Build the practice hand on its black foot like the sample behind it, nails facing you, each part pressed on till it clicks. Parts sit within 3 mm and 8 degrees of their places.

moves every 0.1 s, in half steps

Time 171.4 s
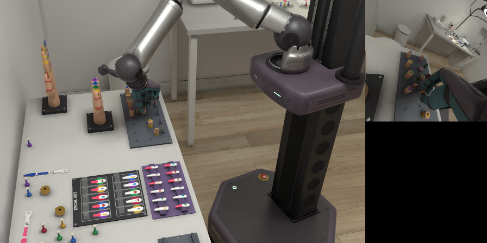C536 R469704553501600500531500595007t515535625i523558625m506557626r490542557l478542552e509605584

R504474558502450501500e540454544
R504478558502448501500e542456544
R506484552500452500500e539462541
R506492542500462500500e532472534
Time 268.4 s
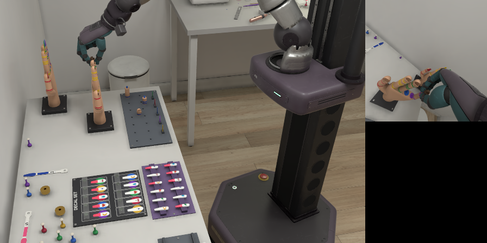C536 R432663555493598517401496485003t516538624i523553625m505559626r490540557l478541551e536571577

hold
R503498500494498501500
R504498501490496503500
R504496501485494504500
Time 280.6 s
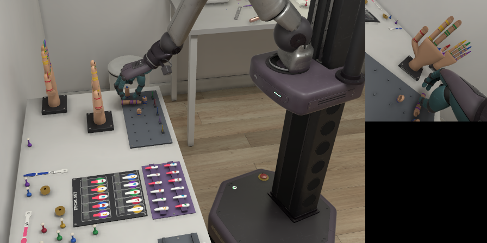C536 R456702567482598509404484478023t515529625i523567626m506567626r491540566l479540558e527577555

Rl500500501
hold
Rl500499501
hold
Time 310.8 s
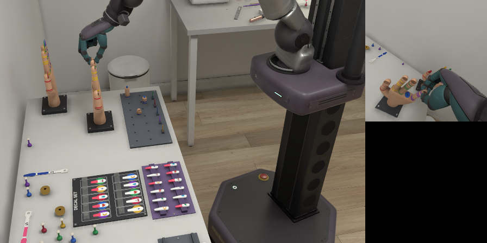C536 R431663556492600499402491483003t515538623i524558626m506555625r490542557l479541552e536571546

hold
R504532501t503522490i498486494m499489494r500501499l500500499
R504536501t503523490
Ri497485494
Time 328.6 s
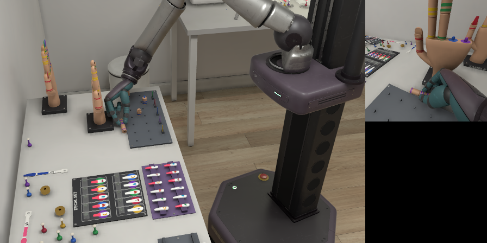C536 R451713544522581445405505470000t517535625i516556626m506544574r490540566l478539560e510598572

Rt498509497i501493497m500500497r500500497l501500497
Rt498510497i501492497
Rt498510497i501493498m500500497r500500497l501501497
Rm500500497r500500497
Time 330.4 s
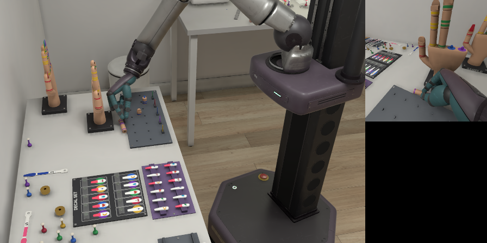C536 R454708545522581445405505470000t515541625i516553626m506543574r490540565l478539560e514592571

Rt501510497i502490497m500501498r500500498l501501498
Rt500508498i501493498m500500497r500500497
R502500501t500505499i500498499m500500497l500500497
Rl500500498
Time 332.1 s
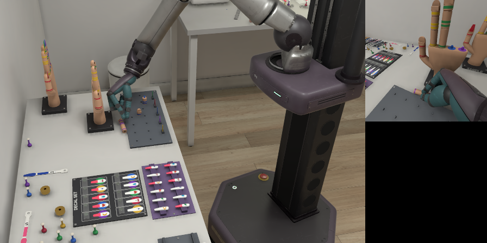C536 R454708544522581445405505470000t514539625i517550625m506543574r491540566l479539559e514592571

hold
hold
hold
hold
hold
hold
hold
hold
hold
hold
hold
hold
Rt500503499
Ri500502500
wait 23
Ri500501500
hold
hold
Ri500502500
hold
hold
hold
hold
hold
hold
hold
hold
hold
hold
hold
hold
hold
hold
hold
hold
hold
hold
R504498501502508501500
R507494500505516504500t500495500i499509502
R511490498511528506500t500476502i498528504
R517488497515538506500t500461500i498541501
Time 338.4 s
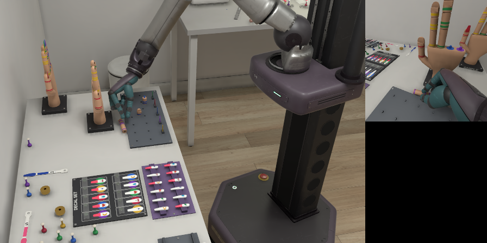C536 R454707544516582446403504478003t514532626i517558627m506543574r491540566l479539559e516589571

R521488495516546505500t501464498i499539498
R522488497518550503500t501478497
R521490498518552503500i500512497
R520492497519554501500t500498500i500506498
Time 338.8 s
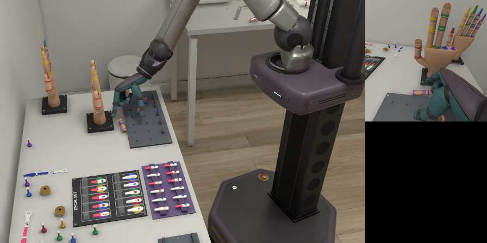C536 R456705544499588452400502507055t515498624i515592627m506543574r491540566l479539559e522581564

R515494496518556499500i500504498
R511494496517556497500i500504498
R506494495515556496500i500504498
R504496495515556496500i500504498
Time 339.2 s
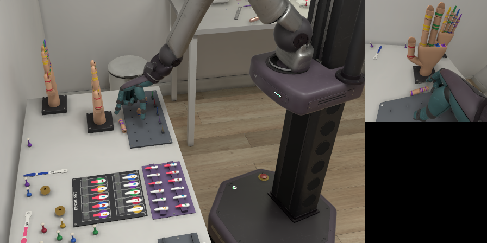C536 R458705544487592464408502539055t515497625i515592627m506543574r491540566l479539559e527578543

R499496494514556495500i500504498
R495496494514558495500i500504498
R492498491512558494500i500504498
R487500491512556494500i500504498
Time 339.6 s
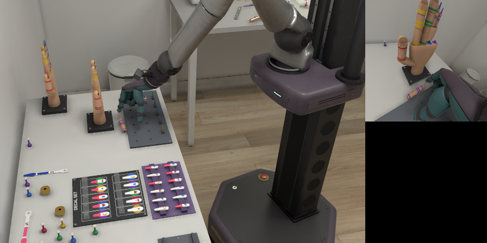C536 R458705544481595477426501568055t515497625i515592628m506543574r491540566l479539559e536585516

R483502490510556493500i500504498
R482504491509556492500i500504498e534594396
R480506490507554490500i500504498e519590424
R480508493507550490500i500504498
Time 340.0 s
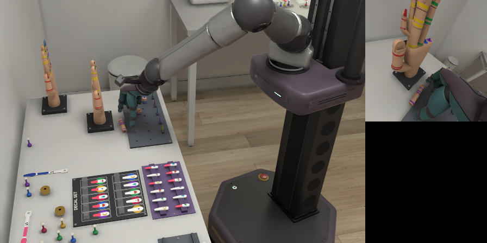C536 R455706542480597489453500588055t515497625i515591628m506543574r491540566l479539559e543600497

R484508495506540492500i500504498
R488506499503530492500i500504498
R493502502501518496500i500505498
Ri500505498
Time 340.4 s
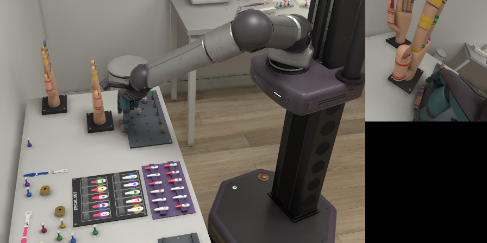C536 R453707542483598495472500596055t515497625i516591628m506543574r491540566l479539559e542609493

Ri500505498
Ri500504498
R502500501i500504498
Ri500504498
Ri500504498
Ri500504498
Ri500504498
Ri500504498
Ri500505498
Ri500505498
Ri500505498
Ri500504498
Ri500504498
Ri500504498
Ri500504498
Ri500504498
R499500504i500504498
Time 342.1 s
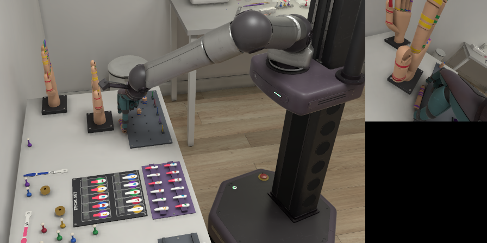C536 R453708542483598495473500596055t515497625i516591628m506543574r491540566l479539559e542609493

Ri500504498
Ri500505498
Ri500505498
Ri500505498
Ri500504498
Ri500504498
Ri500504498
Ri500504498
Ri500504498
Ri500504498
Ri500504498
Ri500505498
Ri500505498
Ri500505498
Ri500504498
Ri500504498
Ri500504498
Ri500504498
Ri500504498
Ri500504498
Ri500504498
Ri500505498
Ri500505498
Ri500505498
Ri500504498
Ri500504498
R499500504i500504498
R498504506500498500500i500504498
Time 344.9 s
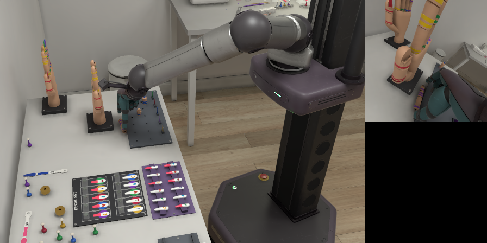C536 R452708542483598495472500596055t515497625i516591628m506543574r491540566l479539559e541609493

R497512508i500504498
R498522506i500504498
R500526503i500505498
R500526503i499505498
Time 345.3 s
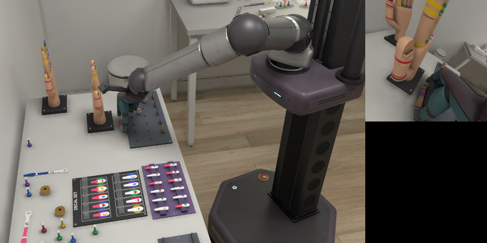C536 R452711543483599495472500596055t515497625i516591628m506543574r491540566l479539559e540611493

R500520500i499505498
R500514503i500504498
R502508501i500504498
Ri500504498
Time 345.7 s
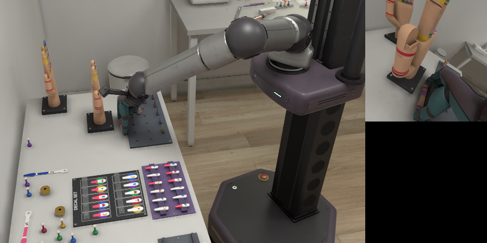C536 R452714543483598495472500596055t515497625i515591627m506543574r491540566l479539559e539613493

Ri500504498
Ri500504498
Ri500504498
Ri500504498
Ri500504498
Ri500505498
Rt500504500i500506498
Rt500511500i500499498
Rt500511500
Rt500503500
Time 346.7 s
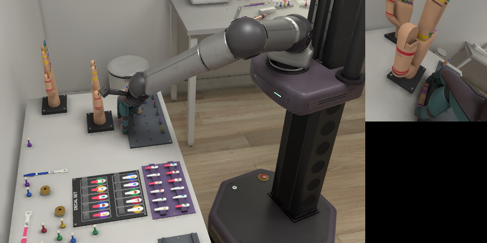C536 R452714543483598495472500596046t515506625i515590626m506543574r491540566l479539559e539614493

Ri500504499
Rt500503500i500500501m500500498r500500499l500500499
Rt500508500i500496501m500500497r500500497l501500497
Rm500500497
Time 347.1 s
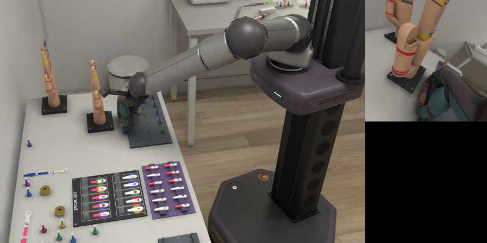C536 R452714543483598495472500596045t515508625i515592626m506543573r491540565l479539558e539614493

Rt500499500i500503500m500500501r500500501l500500501
Rt500503500i500498500m500500501r499500501l500500501
Rm500500498r499501499l500500499
Rt500504500r500500497
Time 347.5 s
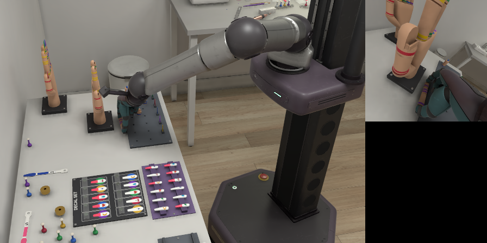C536 R452714543483598495472500596044t515508625i515592626m506543572r490540564l479539558e539614493

Rt500505500i500497500m500500497r500500497l500500498
Rm500500497r500500497l500501498
Ri500496500m500500497l500501498
Rr500501498
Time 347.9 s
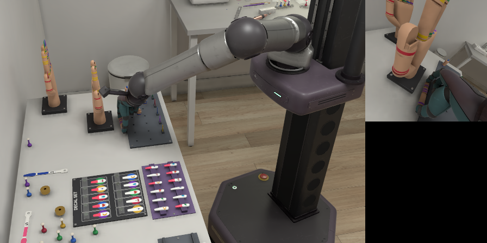C536 R452714543483598495472500596044t515509625i515592626m506543568r490540560l478540555e539614493

Rm500501498l500500499
Rt500505500i500495501r500501499
hold
hold
hold
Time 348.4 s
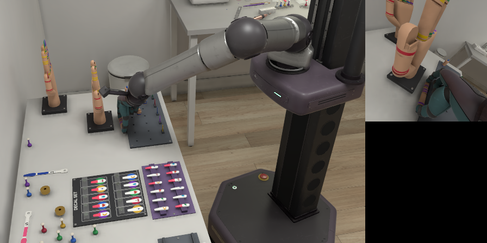C536 R452714543483598495472500596044t515509625i515592626m506544566r490541559l478540554e539614493

hold
hold
hold
hold
hold
hold
hold
hold
hold
hold
hold
hold
Rt501505500
hold
hold
Rt500505500
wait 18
Rt499505499
Ri501495500
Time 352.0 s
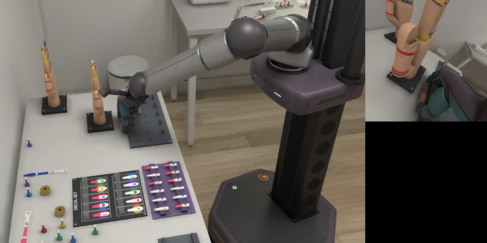C536 R452714543483598495472500596044t515509624i515592626m506544566r490541559l478540554e539614493

hold
Rt500505500
hold
Rt501505500
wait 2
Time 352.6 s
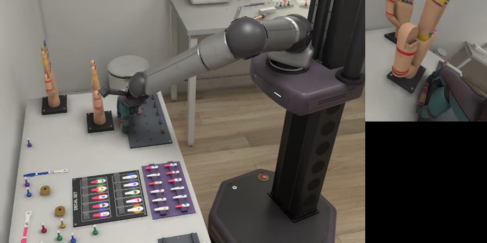C536 R452714543483598495472500596044t515509624i516592626m506544566r490541559l478540554e539614493

hold
Ri500495500
hold
hold
Rt501505500
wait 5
Ri499496501
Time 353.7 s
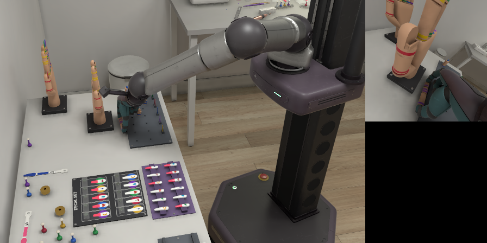C536 R452714543483598495472500596044t515509624i516592625m506544566r490541559l478540554e539614493

hold
Rt500507500i500493501
hold
Rt500506500
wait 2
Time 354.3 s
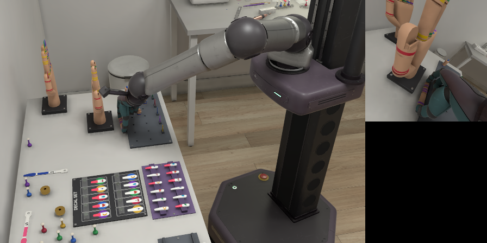C536 R452714543483598495472500596043t515510624i515592626m506544566r490541559l478540554e539614493

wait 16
Rt500506500
hold
hold
hold
R500496503
R503490502
R518476496500502500500
R537464487500506500500
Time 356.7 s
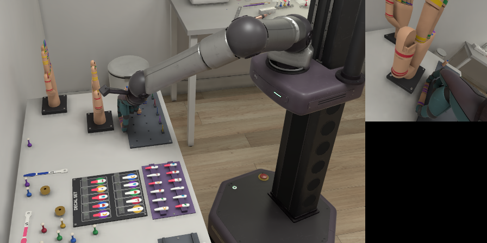C536 R453713542483598495472500596043t515510624i515592626m506544566r490541559l478540554e540612493

R551468481500508500500
R558480478500508500500
R561496478500508500500
R558504478500508500500
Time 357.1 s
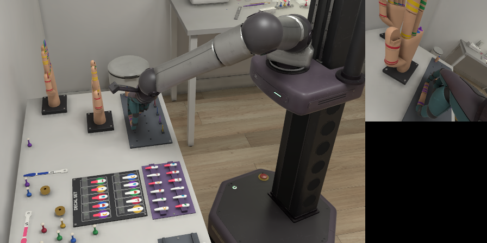C536 R462709539483598496476500597043t515510624i515592626m506544566r490541559l478540554e549609489

R545514483500508500500
R529520491
R514520498
R506514502
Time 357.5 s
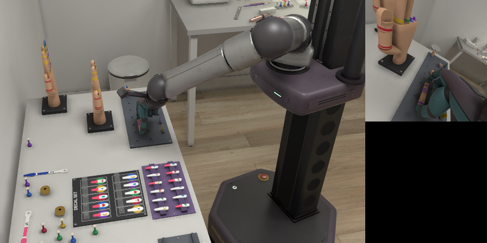C536 R468712536483598497480500598043t515510624i515592626m506544566r490541559l478540554e553610486

R502508501
hold
hold
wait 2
Rt500505500i501494500
